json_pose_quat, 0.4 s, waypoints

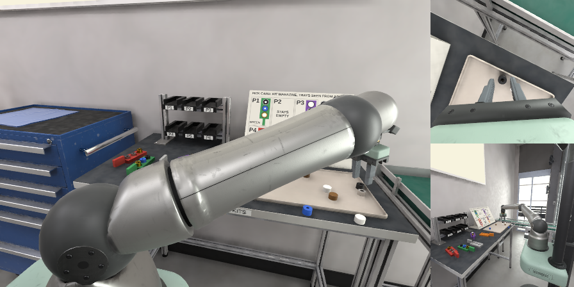R 574 -504 45, 9 -15 -99, -86 -51 0, 34. Base. Camera -149 -199 385, 91 22 -35, 24 -97 1
{"arm": {"position": [0.574, -0.504, 0.045], "rotation": [0.043, 0.866, -0.492, 0.075], "gripper": 0.034}, "base": [0.000, 0.000, 0.000]}

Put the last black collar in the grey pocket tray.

{"arm": {"position": [0.574, -0.504, 0.029], "rotation": [0.043, 0.867, -0.491, 0.074]}}
